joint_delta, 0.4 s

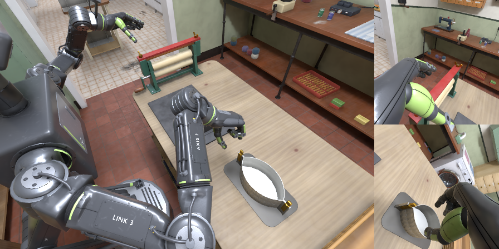R joints 74 48 -62 116 40 -103 45, 515 -259 190, 6 -37 -93, 100 -1 7, 28, tips 15 17 125, 15 77 126, 6 43 74, -10 40 66, -22 39 60. L joints 46 69 -5 134 52 -96 101, 453 338 349, 65 -36 -67, -59 -79 -16, 96, tips 15 12 123, 21 -106 124, 4 -106 125, -13 -107 122, -28 -104 102. Torso joints 365. Base. Camera 255 -518 691, 26 60 -76, 87 -49 -9

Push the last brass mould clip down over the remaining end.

R511503512521520471504501t500500500i500500500m500500499r500500500l501500500 L501499499499499500500500 B500500500
